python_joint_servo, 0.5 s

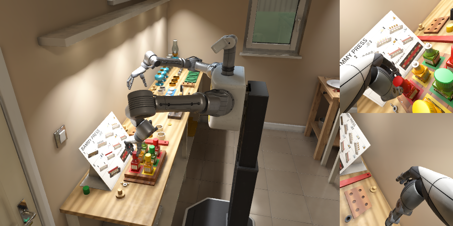R joints 48 68 -35 107 74 -67 16, 682 -334 1164, 0 0 -100, 88 48 0, 104, tips 9 -10 133, 25 112 135, 6 113 135, -11 113 131. L joints 95 66 -119 122 -146 36 -92, 525 219 994, 0 1 -100, -93 37 1, 23, tips 15 -29 133, 27 -69 135, 7 -67 134, -11 -47 60. Torso joints 852. Base. Camera 61 1365 1915, 19 -86 -48, -98 -22 0
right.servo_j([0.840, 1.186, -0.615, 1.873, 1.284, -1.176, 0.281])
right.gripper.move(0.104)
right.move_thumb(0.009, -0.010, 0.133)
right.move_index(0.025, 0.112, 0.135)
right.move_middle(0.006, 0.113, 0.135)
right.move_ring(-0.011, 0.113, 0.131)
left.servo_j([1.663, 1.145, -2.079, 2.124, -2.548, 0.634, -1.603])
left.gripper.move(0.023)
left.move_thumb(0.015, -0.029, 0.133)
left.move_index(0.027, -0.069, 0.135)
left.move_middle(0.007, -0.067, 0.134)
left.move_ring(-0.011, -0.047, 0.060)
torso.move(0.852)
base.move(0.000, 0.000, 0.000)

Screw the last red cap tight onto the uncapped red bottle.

right.servo_j([0.842, 1.188, -0.614, 1.876, 1.285, -1.178, 0.283])
left.servo_j([1.853, 1.037, -2.414, 1.925, -2.438, -0.034, -2.097])
left.gripper.move(0.006)
left.move_thumb(0.016, -0.062, 0.120)
left.move_index(0.023, -0.050, 0.128)
left.move_middle(0.007, -0.054, 0.129)
left.move_ring(-0.011, -0.046, 0.060)
torso.move(0.850)
